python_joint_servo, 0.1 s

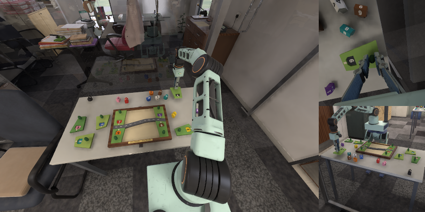R joints 21 67 32 48 -31 71 -87, 698 -100 802, 0 0 -100, 100 1 0, 18. Torso joints 281. Base. Camera -4 126 1412, 63 -8 -77, -12 -99 0
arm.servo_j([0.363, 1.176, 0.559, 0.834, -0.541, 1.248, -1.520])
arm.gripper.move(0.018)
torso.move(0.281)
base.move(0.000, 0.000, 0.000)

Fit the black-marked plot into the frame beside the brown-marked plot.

arm.servo_j([0.393, 1.071, 0.590, 0.943, -0.537, 1.261, -1.362])
arm.gripper.move(0.010)
